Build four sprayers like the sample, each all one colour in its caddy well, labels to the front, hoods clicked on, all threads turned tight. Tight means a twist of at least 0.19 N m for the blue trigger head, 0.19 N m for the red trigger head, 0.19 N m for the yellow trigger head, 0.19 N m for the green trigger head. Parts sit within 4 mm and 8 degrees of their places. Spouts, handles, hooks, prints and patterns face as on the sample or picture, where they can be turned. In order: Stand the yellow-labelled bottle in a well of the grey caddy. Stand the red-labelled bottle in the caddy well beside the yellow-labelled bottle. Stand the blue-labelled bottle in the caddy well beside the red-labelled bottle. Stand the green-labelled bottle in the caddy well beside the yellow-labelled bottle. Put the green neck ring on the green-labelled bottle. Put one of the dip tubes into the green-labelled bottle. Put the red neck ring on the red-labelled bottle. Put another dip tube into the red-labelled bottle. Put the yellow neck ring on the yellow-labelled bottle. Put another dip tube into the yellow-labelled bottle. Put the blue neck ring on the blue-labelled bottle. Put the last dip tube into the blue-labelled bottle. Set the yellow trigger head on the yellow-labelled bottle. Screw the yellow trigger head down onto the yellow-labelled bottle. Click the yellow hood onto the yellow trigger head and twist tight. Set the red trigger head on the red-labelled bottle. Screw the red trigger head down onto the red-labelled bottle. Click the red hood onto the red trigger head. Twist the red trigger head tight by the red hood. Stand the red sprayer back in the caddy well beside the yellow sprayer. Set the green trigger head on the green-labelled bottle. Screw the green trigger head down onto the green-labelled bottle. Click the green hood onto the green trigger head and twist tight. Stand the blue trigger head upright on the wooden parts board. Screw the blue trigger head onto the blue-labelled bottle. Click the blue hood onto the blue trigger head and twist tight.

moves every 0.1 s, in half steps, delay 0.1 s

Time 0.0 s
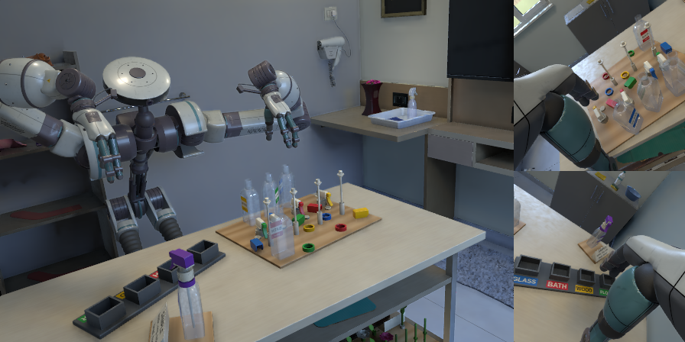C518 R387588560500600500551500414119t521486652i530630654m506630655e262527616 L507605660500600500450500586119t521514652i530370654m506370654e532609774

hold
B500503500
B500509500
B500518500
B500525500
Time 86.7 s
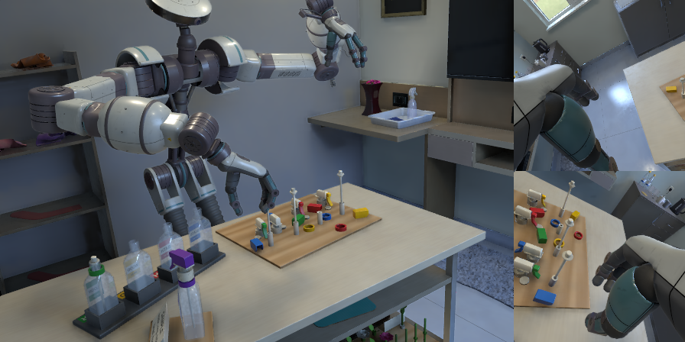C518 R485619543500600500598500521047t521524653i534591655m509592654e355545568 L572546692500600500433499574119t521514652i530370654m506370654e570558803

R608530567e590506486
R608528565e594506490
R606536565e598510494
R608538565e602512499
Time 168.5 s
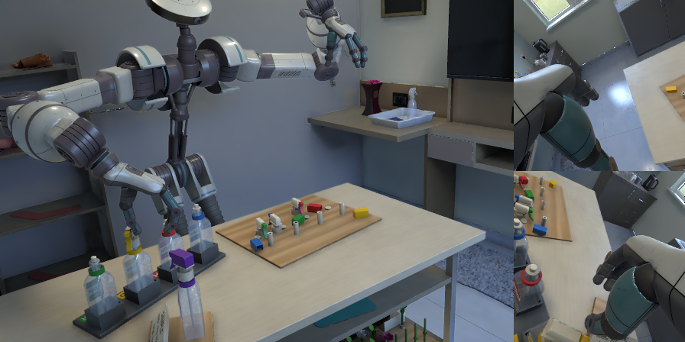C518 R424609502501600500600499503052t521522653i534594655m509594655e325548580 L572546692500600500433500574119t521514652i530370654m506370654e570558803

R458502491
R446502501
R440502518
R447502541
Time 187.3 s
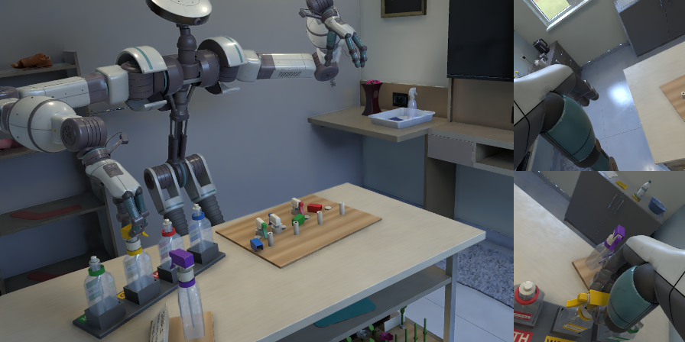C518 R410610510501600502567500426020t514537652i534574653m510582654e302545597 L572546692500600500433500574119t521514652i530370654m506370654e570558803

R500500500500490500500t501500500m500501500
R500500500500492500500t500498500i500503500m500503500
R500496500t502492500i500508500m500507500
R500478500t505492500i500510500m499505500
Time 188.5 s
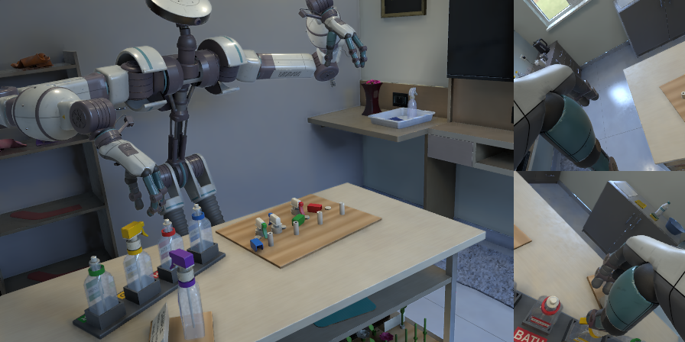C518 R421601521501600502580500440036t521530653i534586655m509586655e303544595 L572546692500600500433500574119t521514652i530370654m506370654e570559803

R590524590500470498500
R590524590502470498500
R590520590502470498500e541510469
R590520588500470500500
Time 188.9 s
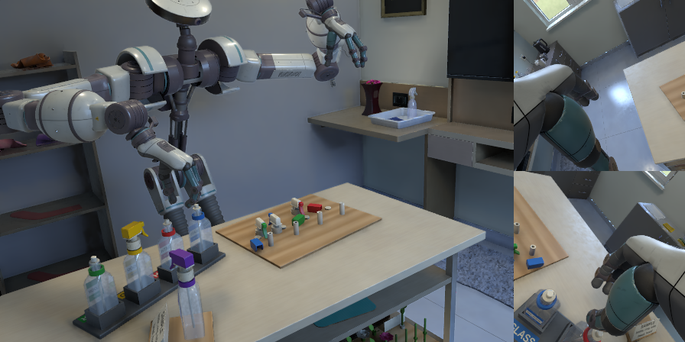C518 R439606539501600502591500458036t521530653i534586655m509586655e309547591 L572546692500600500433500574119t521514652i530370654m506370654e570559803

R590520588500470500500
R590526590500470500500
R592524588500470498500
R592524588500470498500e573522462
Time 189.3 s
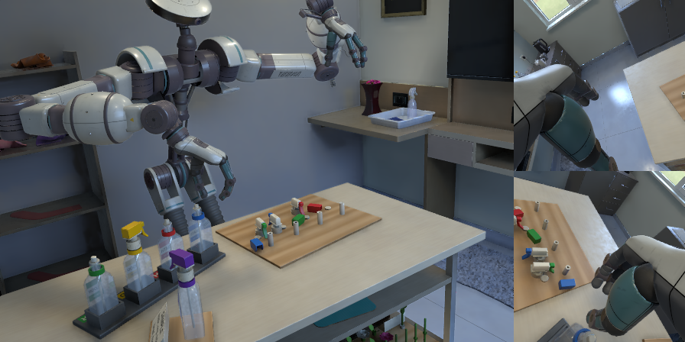C518 R458611558500600501598500478036t521530653i534586655m509586655e320551583 L572546692500600500433500574119t521514652i530370654m506370654e570558803

R590526588500470500500e577522462
R590526588500470500500e583526464
R590530588500470500500e589528466
R590530588500470498500e595528470
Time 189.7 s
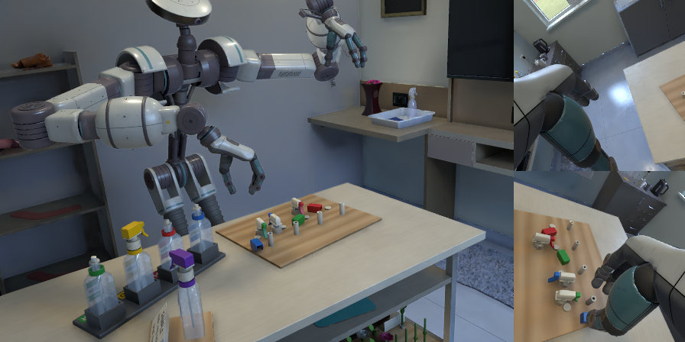C518 R477616577500600501600500500036t521530653i534586655m509586655e336556575 L572546692500600500433500574119t521514652i530370654m506370654e570558803

R588532588500470498500e599532474
R588534586500470498500e603534479
R588536586500472500500e606534483
R588540586500472500500e608534489
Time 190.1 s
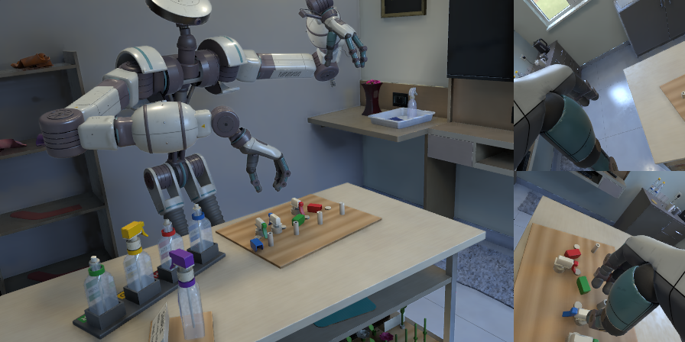C518 R496623595500600501598500522036t521530653i534586655m509586655e357563569 L572546692500600500433500574119t521514652i530370654m506370654e570558803

R586544584500472498500e608536495
R574548576500474498500e596536500
R562548564500478498500e582536506
R547542543500486498500e560530508
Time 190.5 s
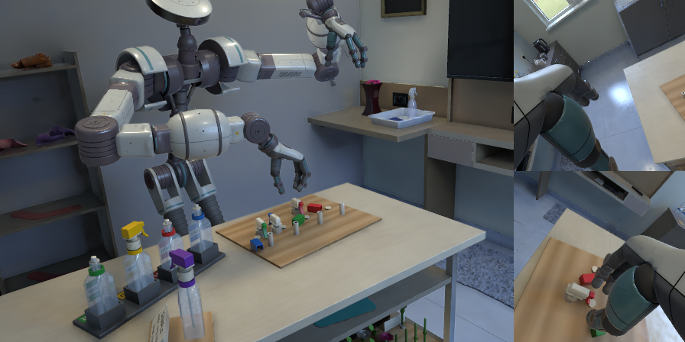C518 R513633612500600501591500541036t521530653i534586655m509586655e380570568 L572546692500600500433499574119t521514652i530370654m506370654e570559802

R529538529500490498500e538524507
R512524514
hold
hold
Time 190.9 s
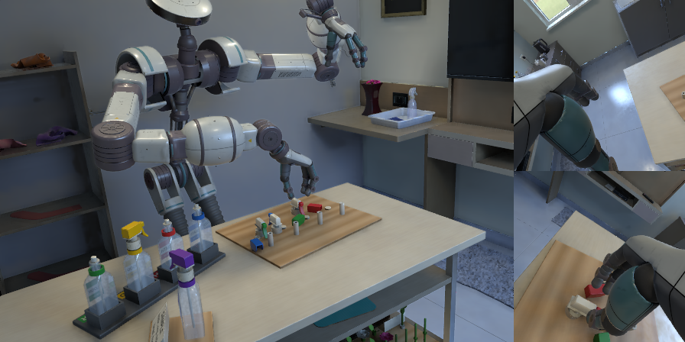C518 R519639617500600500589500546036t521530653i534586655m509586655e390575569 L572546692500600500433500574119t521514652i530370654m506370654e570559802

hold
R494502506
R488504510502502500500
hold
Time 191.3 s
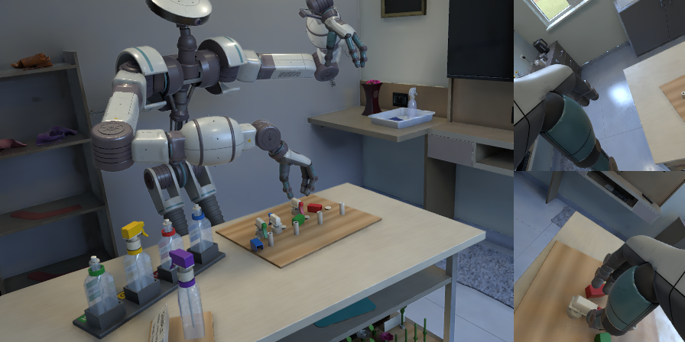C518 R518639618501600501589499546036t521530653i534586655m509586655e389575570 L572546692500600500433500574119t521514652i530370654m506370654e570559803

R496500502500500500500
hold
hold
R500514500t500502500i500498500m500497500
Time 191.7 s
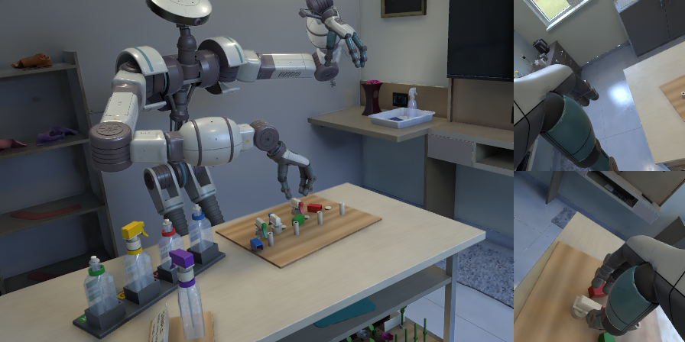C518 R517639618501600501589499546036t521530653i534586655m509586655e388575570 L572546692500600500433500574119t521514652i530370654m506370654e570559803

R498528500t500505500i500495500m500494500
R498534500498498502500t500505500
R500530500t500505500i500495500m500494500
R500520500t500504500i500495500m500494500
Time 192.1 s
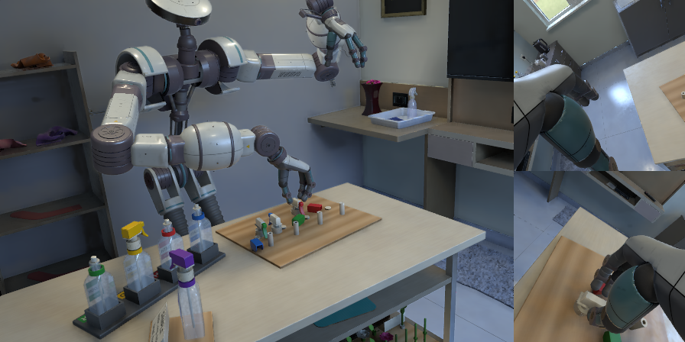C518 R517645618500600500589500546027t521534653i534581655m509581655e388577570 L572546692500600500433500574119t521514652i530370654m506370654e570559803

R500514500t500504500i500495500m500494500
Rt500504500i500495500m500494500
Rt500505500i500495500m500494500
Rt500505500i500495500m500494500
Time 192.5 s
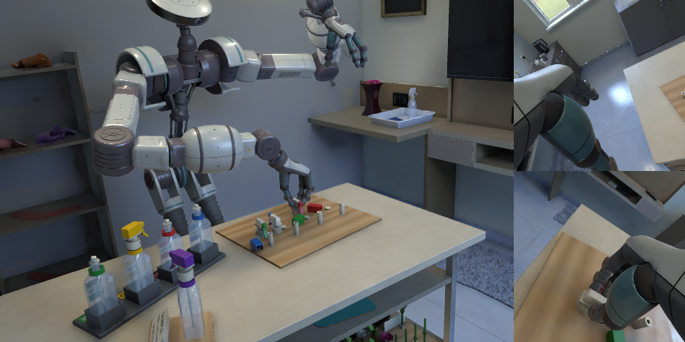C518 R517647618500600500589500546015t521539653i534575655m509573655e388579571 L572546692500600500433500574119t521514652i530370654m506370654e570559803

Rt500501500i500499500m500498499
Rt501514495i498494497m499494496
Rt503527490i497489495m499488493
Rt504535485i497484493m498483491
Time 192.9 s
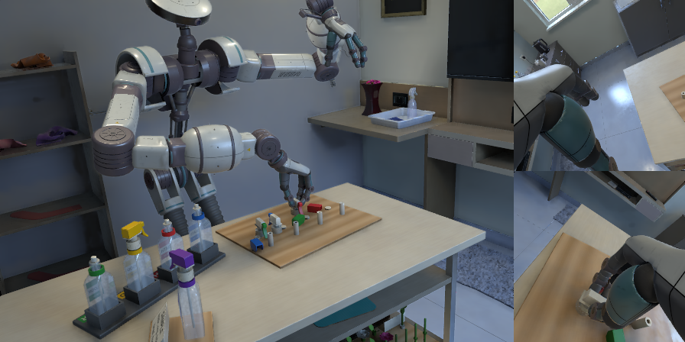C518 R517647618500600500589500546012t521540653i533573654m509572655e388579571 L572546692500600500433500574119t521514652i530370654m506370654e570559803

Rt504533486
R498496500t504532487m498482491
R492480494500502500500
R482458484500504500500
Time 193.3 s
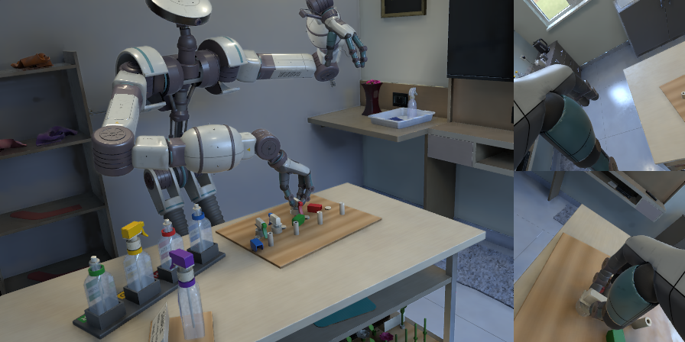C518 R516646618500600500589500546010t521542653i533573654m508572655e388579571 L572546692500600500433500574119t521514652i530370654m506370654e570559803

R467440465500508500500e456458489
R449430451500510500500
R434428436500512500500
R426430428500514502500
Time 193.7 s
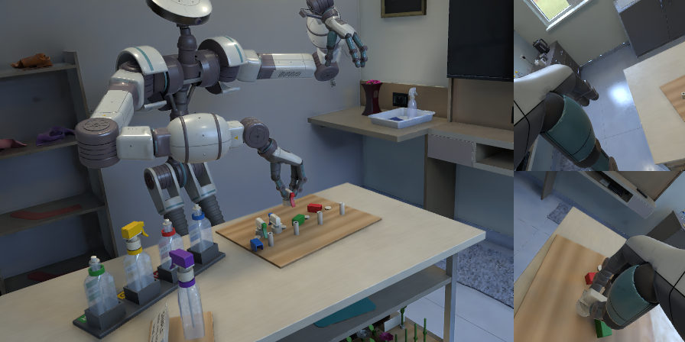C518 R508634610500600500591500541010t521542653i533573654m508572655e379572569 L572546692500600500433500574119t521514652i530370654m506370654e570558803

R422434422500516502500
R420436420500516502500e402454508
R418442420502516500500e402454514
R418444418500516500500e404456518
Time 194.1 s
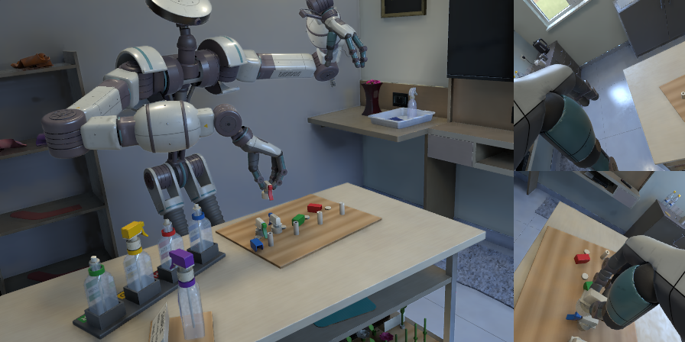C518 R492620594500600500595500530010t521542653i533573654m508572655e359563569 L572546692500600500433500574119t521514652i530370654m506370654e570558803

R416450418500516502500
R414452416500516502500
R414454414500518502500
R412458414500518500500
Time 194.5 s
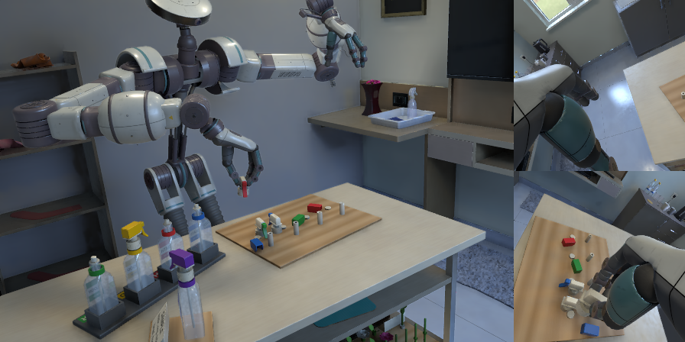C518 R474609577500600500598500519010t521542653i533573654m508572655e339555574 L572546692500600500433500574119t521514652i530370654m506370654e570559803

R412460414500518500500
R412464414500518502500e433472534
R412468414500518502500e439474534
R412474412500518500500e443478535
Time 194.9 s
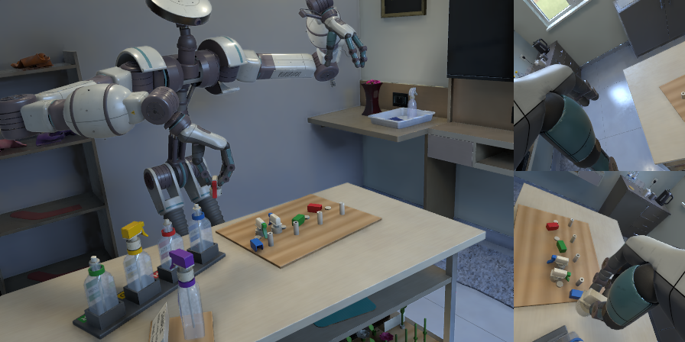C518 R455601559500600500600500506010t521542653i533573654m508572655e323550581 L572546692500600500433500574119t521514652i530370654m506370654e570559803

R410482412500518500500
R410486412500516502500
R416498418498516502500
R430514430498514502500
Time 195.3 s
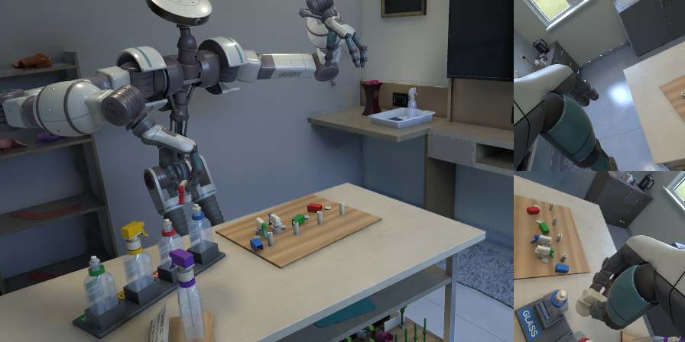C518 R436597540500600500600500493010t521542653i533573654m508572655e311546589 L572546692500600500433500574119t521514652i530370654m506370654e570559803

R449528451500510500500
R471534471500506500500
R488524486
hold
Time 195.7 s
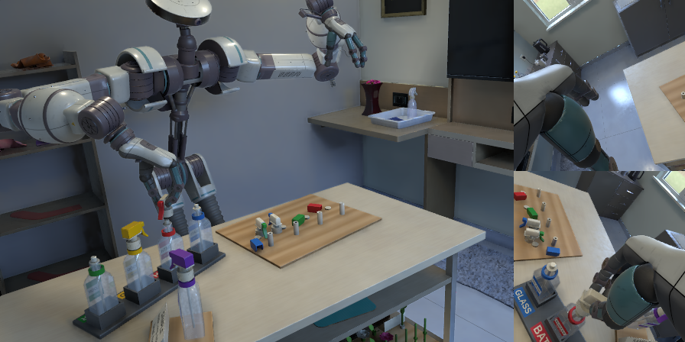C518 R427603531500600500599500487010t521542653i533573654m508572655e307546592 L572546692500600500433500574119t521514652i530370654m506370654e570559803

hold
R500500502
hold
hold
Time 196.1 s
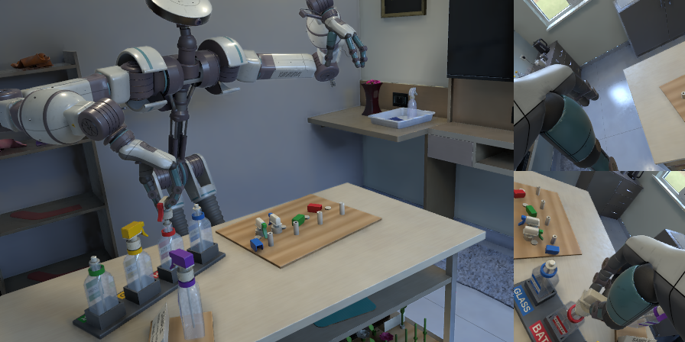C518 R427603531500600500599500487010t521542653i533573654m508572655e307546592 L572546692500600500433500574119t521514652i530370654m506370654e570559802

R498502500
R496504500500500496500
R496506500498500494500
R494506500498500494500
R496508502498500494500
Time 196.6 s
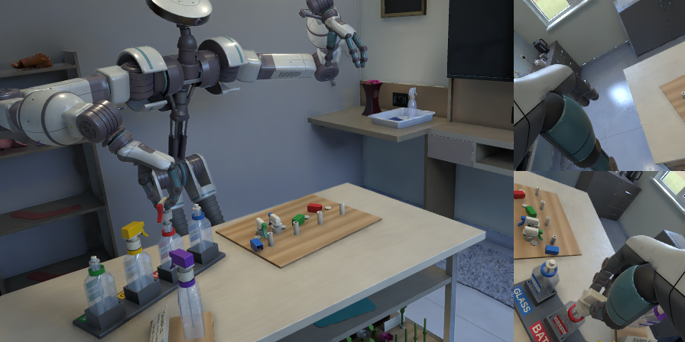C518 R426604531502600499599498486010t521542653i533573654m508572655e306546593 L572546692500600500433500574119t521514652i530370654m506370654e570559802

R498510500
R500512500
R500512500
R500512500
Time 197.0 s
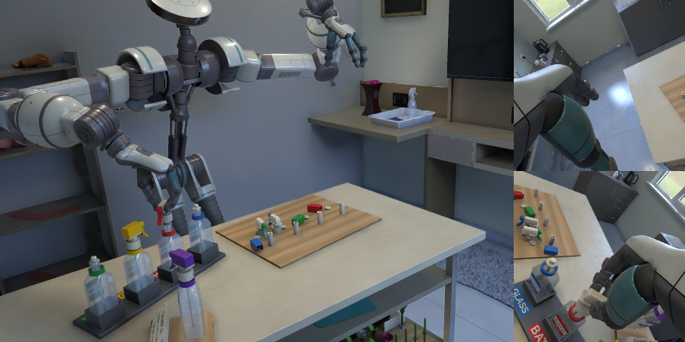C518 R426606531505600499599495486010t521542653i533573654m508572655e304546594 L572546692500600500433500574119t521514652i530370654m506370654e570559803

R500512500
R500510500
R500510500
R500510500
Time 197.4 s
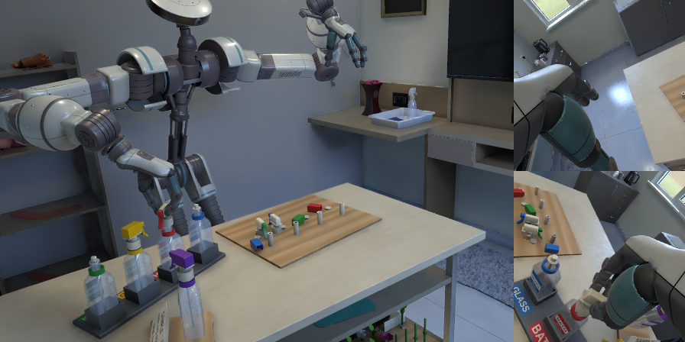C518 R426608531505600499599495486010t521542653i533573654m508572655e305546594 L572546692500600500433500574119t521514652i530370654m506370654e570559802

R500512500
R500510500
R500510500
R500500500
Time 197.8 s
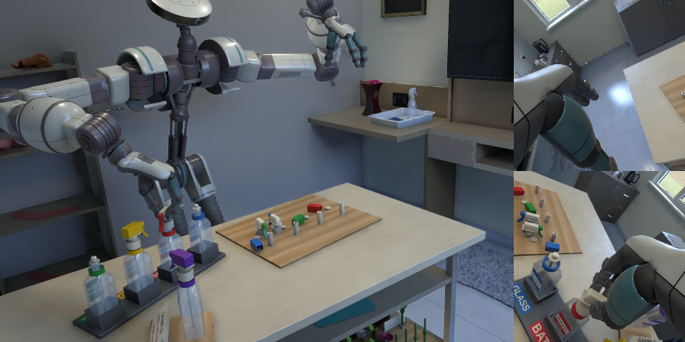C518 R426610531505600498599495486010t521542653i533573654m508572655e305546594 L572546692500600500433500574119t521514652i530370654m506370654e570559802

hold
R500500500
hold
Rt503531487i497484494m500481490
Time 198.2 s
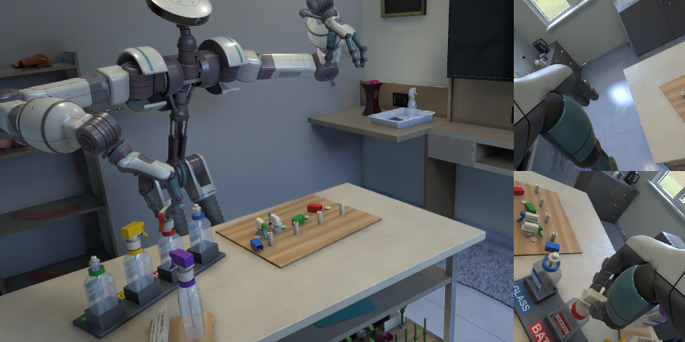C518 R426610531505600498599495486010t521542653i533573654m508572655e305546594 L572546692500600500433500574119t521514652i530370654m506370654e570559803

hold
R500500500500504500500
R500500500502512500500
R498500502502524502500
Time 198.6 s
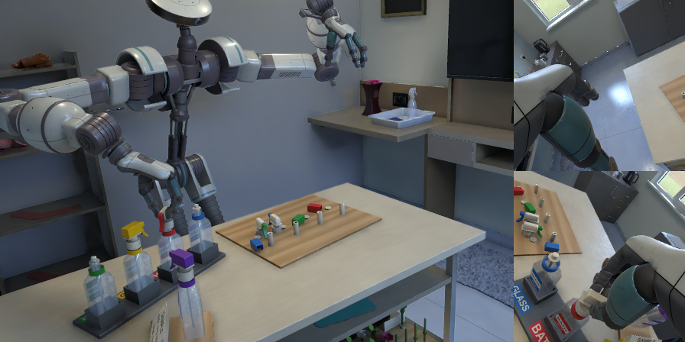C518 R426610531505600498599495485010t520542653i533572654m510572655e304546594 L572546692500600500433500574119t521514652i530370654m506370654e570559803

R498502504500540502500
R500502504500552502500
R502500506500558502500
R504498504498552502500
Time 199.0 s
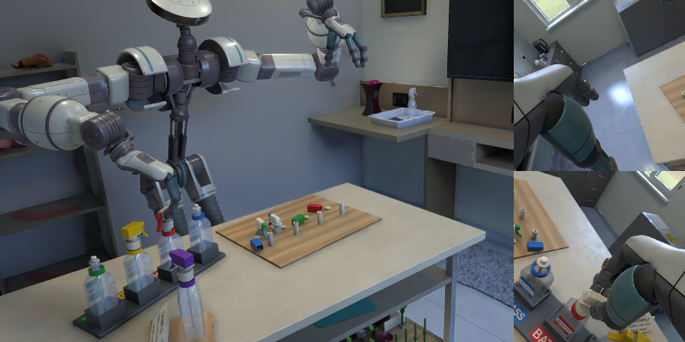C518 R426610531504600498592496460010t520542653i533571654m511573655e302545596 L572546692500600500433500574119t521514652i530370654m506370654e570559802

R504498500498530500500
Rt505532487i498486495
R500498500500502500500
hold
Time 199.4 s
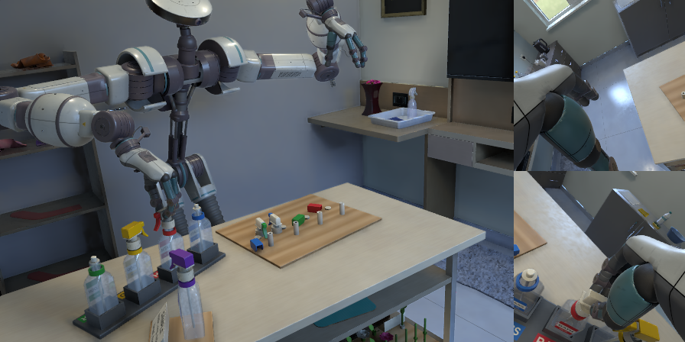C518 R426610531503600496580495440010t520542653i533571654m511573655e301545597 L572546692500600500433500574119t521514652i530370654m506370654e570559802

hold
hold
R502500498t505529489i498487495m497482491
R504500498t502513496i499494498m498492496
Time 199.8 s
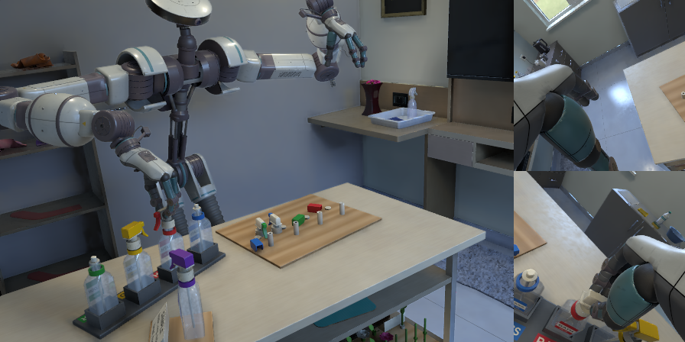C518 R426610531503600496579495440010t520542653i533571654m511573655e301545597 L572546692500600500433500574119t521514652i530370654m506370654e570559802

R504494498502500500500t500499500i499500500m501500500
R502488496504500500500i500501500m501501500
R502478488504500502500
R503474480504500502500t500500499i500501500m500501500
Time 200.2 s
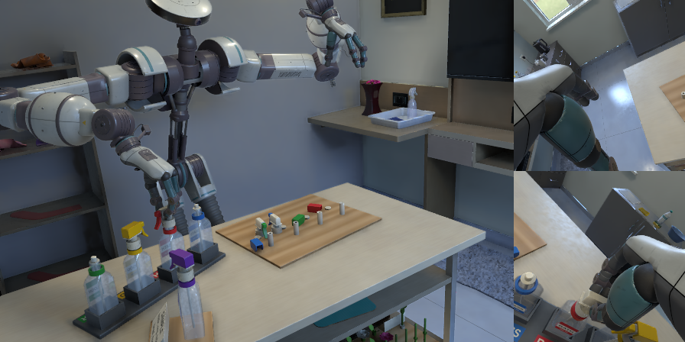C518 R427608531503600498580497440014t520539653i533573654m511574655e302545596 L572546692500600500433500574119t521514652i530370654m506370654e570559802

R511474468504500502500t500499500i500502500m500502500
R517480456502500504500t500495500i500505500m499506499
R523494451t501492500i500509500m499510499
R525508453t501490500i500511500m498511499
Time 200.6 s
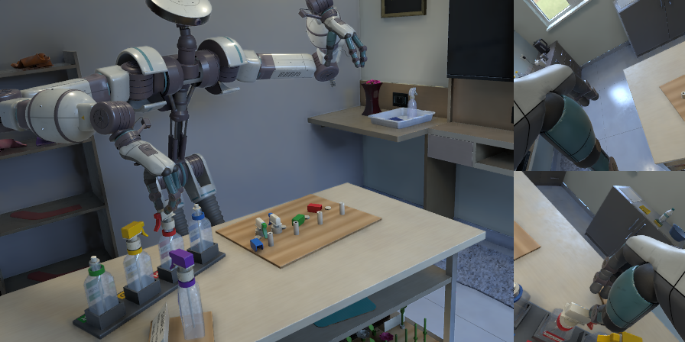C518 R429603523501600500580500440021t520536653i533577654m511578655e306546592 L572546692500600500433500574119t521514652i530370654m506370654e570559802

R521524465500500500500t501490500i500512500m499510500
R513532476t501490500i500511500m499510500
R502528492i500508500
R492518504
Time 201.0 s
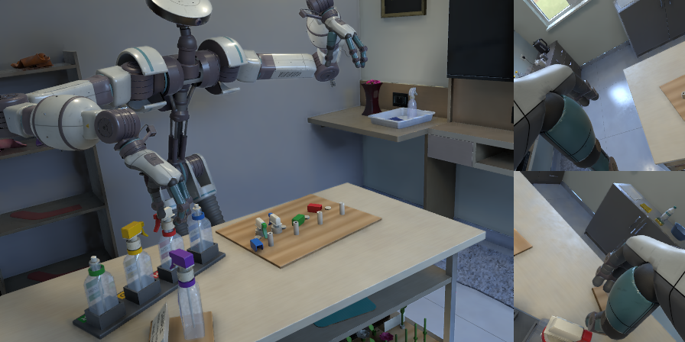C518 R433609516500600501580500440048t521524653i533591654m509592654e313550588 L572546692500600500433500574119t521514652i530370654m506370654e570559802

R476508511
R462504519
R459502535
R467502549502500498500t500500501
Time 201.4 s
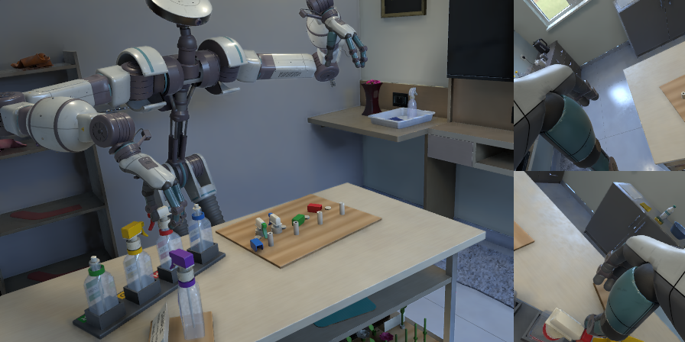C518 R427610519500600500580500439052t521522653i533594654m509594654e309549590 L572546692500600500433500574119t521514652i530370654m506370654e570559803

R484500560
R506500562
R529500557500500502500
R545500543
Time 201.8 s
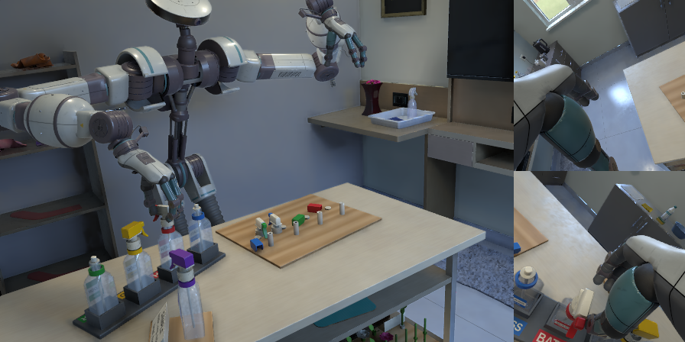C518 R426611532501600500580499440052t521522654i533594654m509594654e302545596 L572546692500600500433500574119t521514652i530370654m506370654e570559802

R557500523
R564500504
R560500482e549514461
R551500463
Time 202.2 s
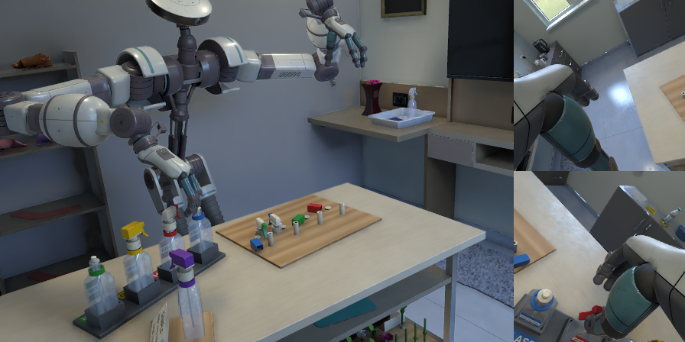C518 R437611536500600501580500440053t521521654i533594654m509594654e308549591 L572546692500600500433500574119t521514652i530370654m506370654e570559802

R535500449
R516502440t500501499
R492502438
R471502443
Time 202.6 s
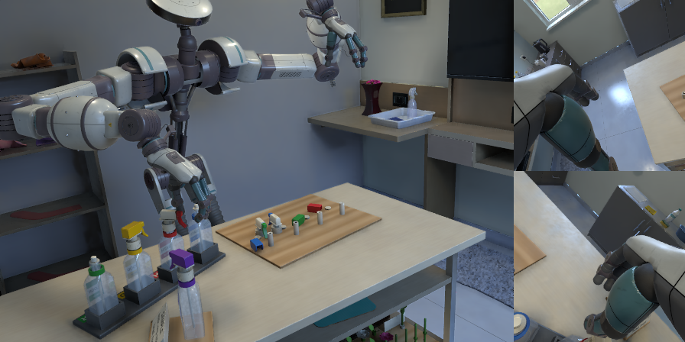C518 R443611525500600501580500440052t522522653i533594654m509594654e317551585 L572546692500600500433500574119t521514652i530370654m506370654e570559802

R455502459
R443500475
R436500496t499499500
R438500516
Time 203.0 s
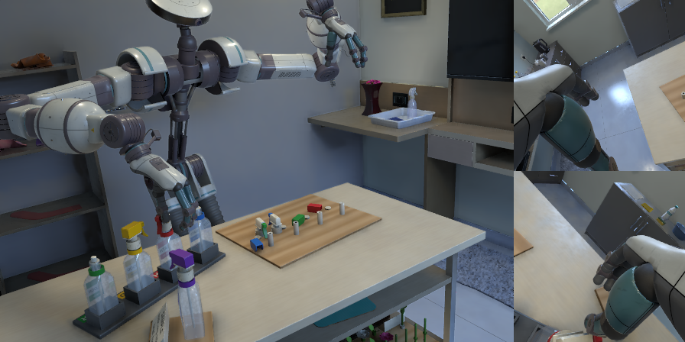C518 R434611517500600501580500439051t522523653i533594654m509594654e315550586 L572546692500600500433500574119t521514652i530370654m506370654e570559802

R449500537
R465500551t500499501
R487500554
R501500544t500499501
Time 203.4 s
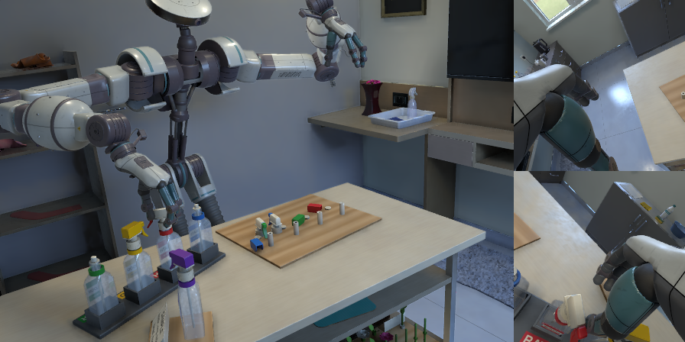C518 R424611525501600500580499439052t521522653i533594654m509594654e305547594 L572546692500600500433500574119t521514652i530370654m506370654e570559802

R503498522
R500496504t501499500
R498486494502500498500
R500474490
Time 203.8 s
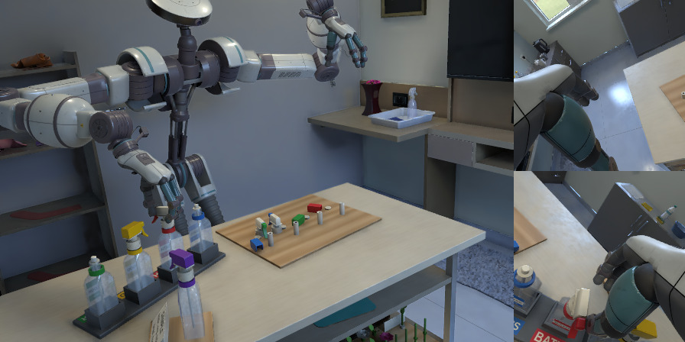C518 R425610529501600500580500439053t521521654i533594654m509594654e302546596 L572546692500600500433500574119t521514652i530370654m506370654e570559802

R504466488500500500500
R506468490498500502500
R506480494
Rt500501500
